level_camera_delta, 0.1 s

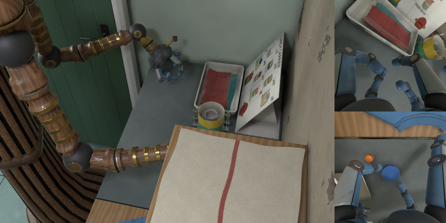R 37 1312 732, 0 100 0, -51 0 86, 72, tips 0 -46 179, 140 0 163, 0 46 179, -146 0 157. L -27 1249 1324, 62 74 -27, 65 -67 -36, 27, tips 0 20 172, 34 0 132, 0 -27 179, -34 0 132. Base. Camera 2155, -5 75 66, 100 6 0

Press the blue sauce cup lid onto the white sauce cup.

R499502501500500500501t500500500i506500494m500500500r501500500 L500500500500500500501t500501499i500500500m500500501r500500501 B500500500
